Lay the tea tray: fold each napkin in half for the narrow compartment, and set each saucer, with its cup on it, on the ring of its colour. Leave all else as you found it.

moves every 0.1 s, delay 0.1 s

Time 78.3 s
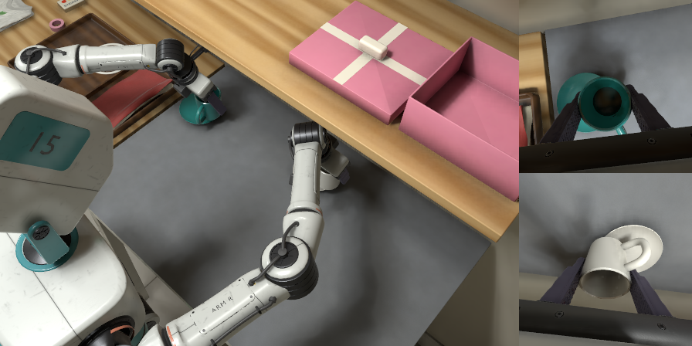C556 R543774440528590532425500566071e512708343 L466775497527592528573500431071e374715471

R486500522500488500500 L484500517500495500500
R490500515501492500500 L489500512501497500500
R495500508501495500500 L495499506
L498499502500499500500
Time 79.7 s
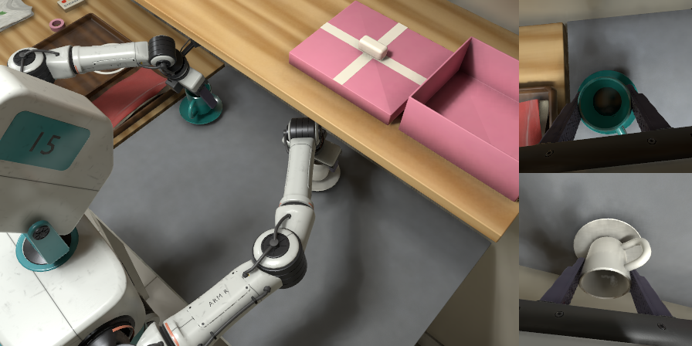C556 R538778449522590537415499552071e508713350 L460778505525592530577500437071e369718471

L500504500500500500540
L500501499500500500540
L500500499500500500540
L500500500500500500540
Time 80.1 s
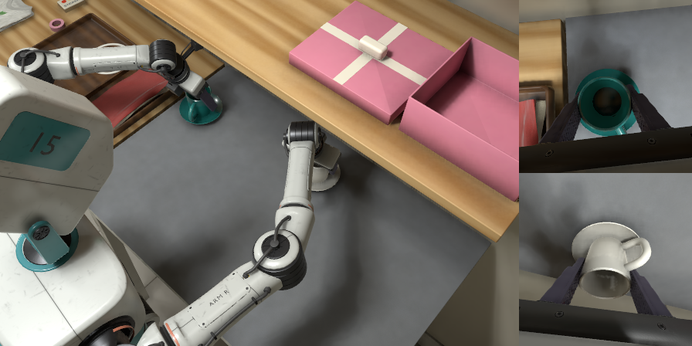C556 R537781449522590537415499552071e508714350 L459781505525592530577500437071e369717471

L500500500500500500539
hold
hold
hold
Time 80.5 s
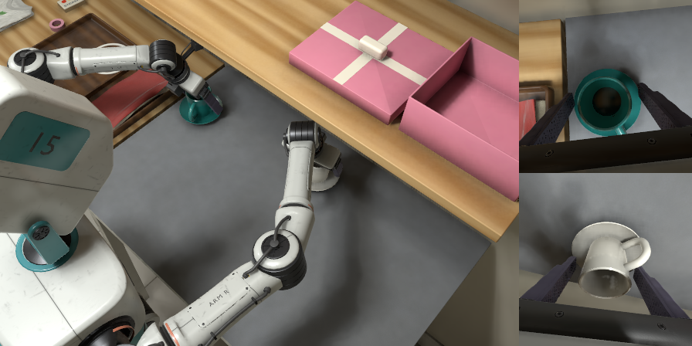C556 R537781449522590537415499552100e508714350 L459781505525592530577500437111e369717471

hold
hold
hold
R498494497e501490498 L498504497
R496486494e504487493 L496507495
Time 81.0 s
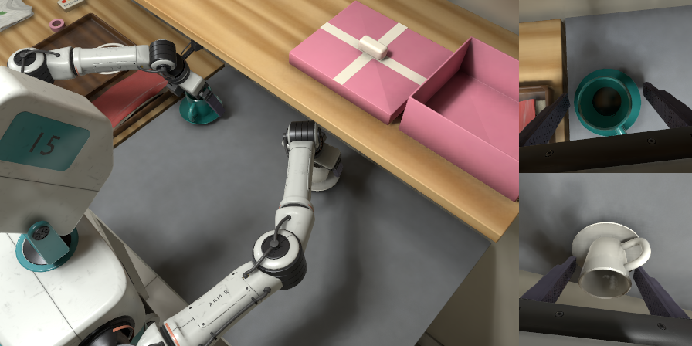C556 R537781449522590537415499552100e508714350 L459781504525592530577500437128e369717471

R494475490e507484488 L495509496
R493470487e507480485 L497510498
R492466486 L499510499
R491466486 L500508499500500500482
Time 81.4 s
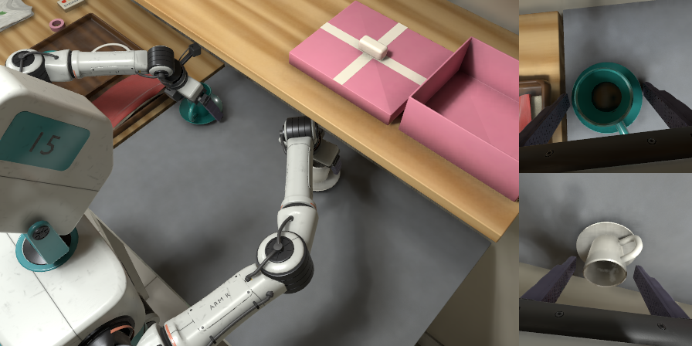C556 R535772445522590538415499552100e510707345 L458785503525592530577500437128e367719471

R493471489 L500505500
R495480492 L500502500
R497490495499500500500
hold
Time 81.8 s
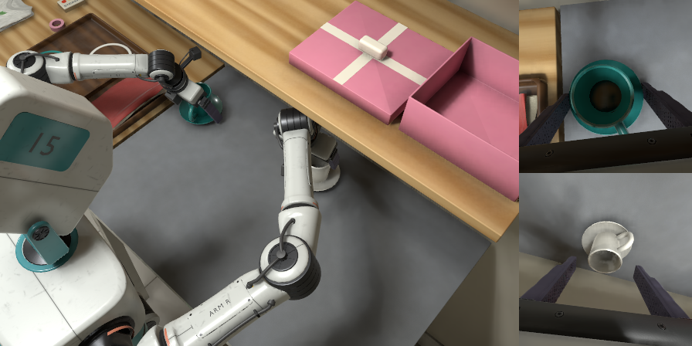C556 R532759440522590537415499552100e512699339 L458787503525592530577500437123e367720471

hold
hold
hold
hold
L500491500
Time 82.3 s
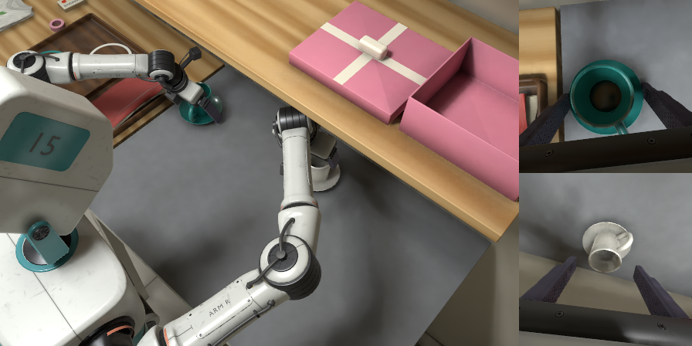C556 R532759439523590537415500552100e511699339 L458787503525592530577500437123e367720471

L500480500
L501472500
L500473500
L500482500
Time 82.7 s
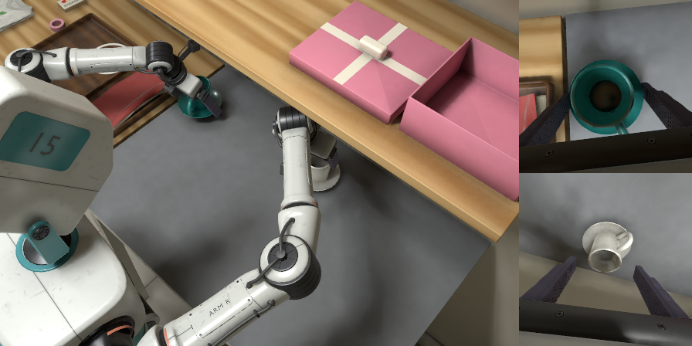C556 R532759439523590537415500552100e511699339 L458779503525592530577500437123e367717471

hold
hold
hold
R499499490 L490499504500498500500
R498499479 L479499508500496500500
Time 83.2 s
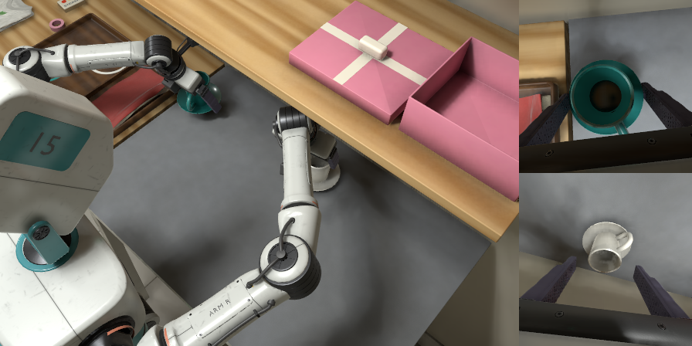C556 R532759439523590537415500552100e511699339 L458776503525592530577500437123e367716471

R497497467 L465497513500493500500
R494498458 L456497516500491500500
R494497454499500501500 L451497518500490500500
R494497453 L449497519500489500500
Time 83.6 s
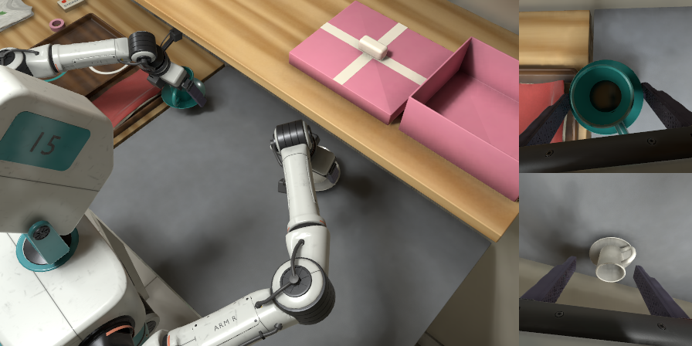C556 R531758429523590537415500552100e517696326 L447776507522592532582500443123e356717470

R494498452 L449498520500489500500
R494498452498500501500 L448498519500489500500
R494497452 L448498519500489501500
R494497452e499499456 L449498520500489501500
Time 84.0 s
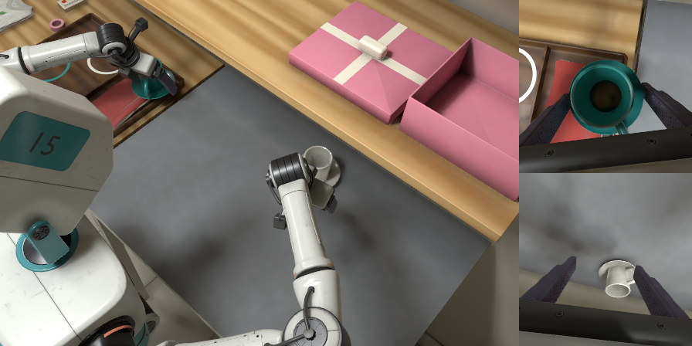C556 R527757406522591536415500552100e520696306 L422775517517592536591500459123e340718466

R494498452499500501500 L449499520500489500500
R494498453 L448499519500490500500
R494498453498500501500 L448499519500490500500
R494498452 L449499519500489500500
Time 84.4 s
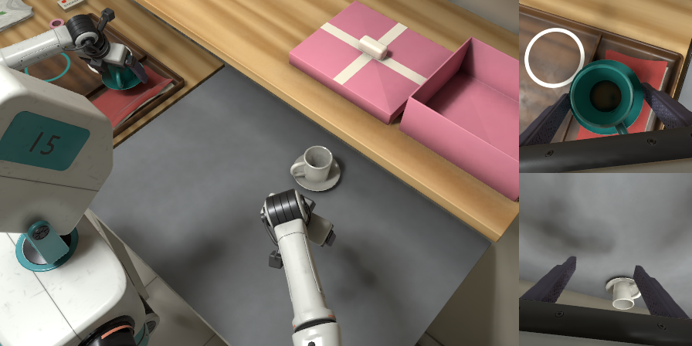C556 R525756385522591536415500552100e519697286 L399775526511592537597500474123e328719461

R495498453 L449499520500489501500
R495498455498500501500 L449500519501489501500
R496498464 L449500519501489500500
R497499474 L449500520500489500500
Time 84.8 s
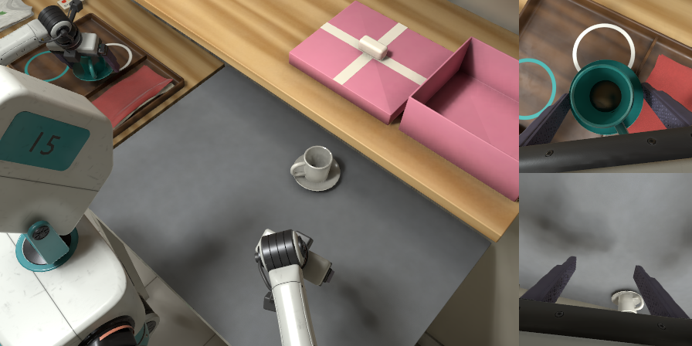C556 R522755365521591534415500552100e514704267 L377775534504592538600500490123e321720455

R499499486 L449501520500489500500
R500500495 L449501519501489501500
L450501519501490501500
L453500518500490501500
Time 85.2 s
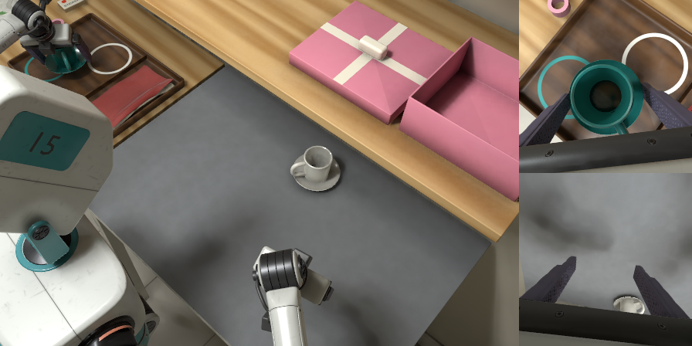C556 R521754358521592534415500552100e511707261 L354776543498592539600500507123e317720453

L463500514500492500500
L475500510501494500500
L487499505
hold
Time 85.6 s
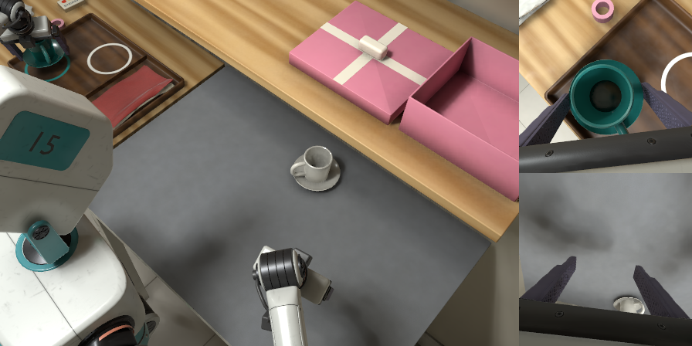C556 R521754358521592533415500552100e511707262 L337777550493592538598500519123e318720453

hold
hold
L500506499
L500512498
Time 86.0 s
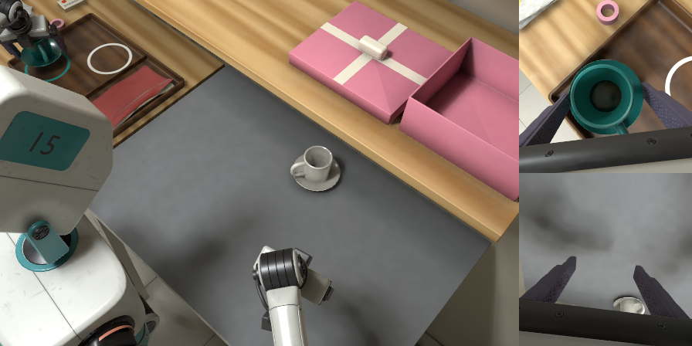C556 R521754358521592533415500552100e511707262 L336776550493592538598500519123e318720453

L500515498
L500515498
L500513498
L500510499500500500510
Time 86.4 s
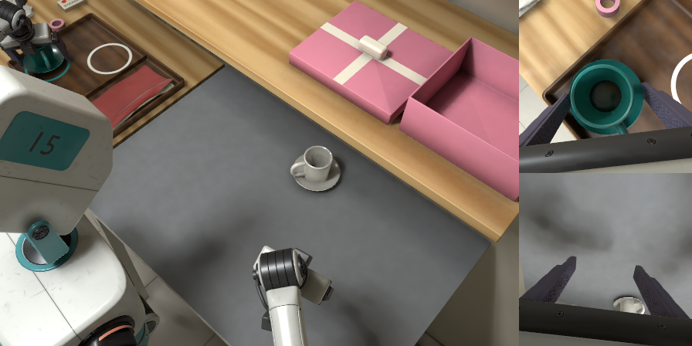C556 R521754358521592533415500552100e511707262 L336783549492592538598500520123e317720452

hold
hold
L501500500
hold
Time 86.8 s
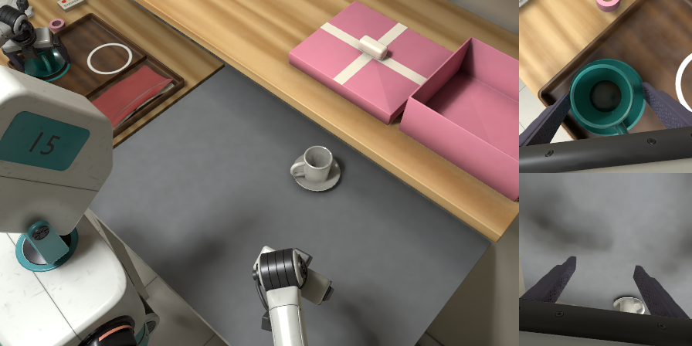C556 R521754358521592533415500552100e511707262 L336786549492592538598500520123e317720452

hold
hold
hold
L500491496
L501479492
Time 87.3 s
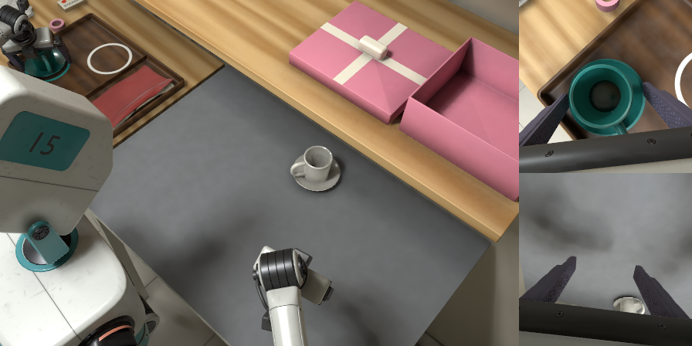C556 R521754358521592533415500552100e511707262 L336785549492592538598500519128e317720452

L503467487
L504459482
L506454480500501500500
L510455478500502500500
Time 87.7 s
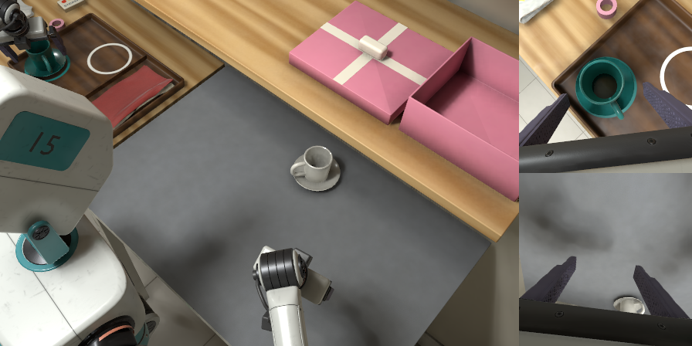C556 R521754358521592533415500552100e511707262 L338770542493592539598500519128e313720449

L523467475500504500500
L536480473500507500500
L545491474500510500500
L548498475500511500500
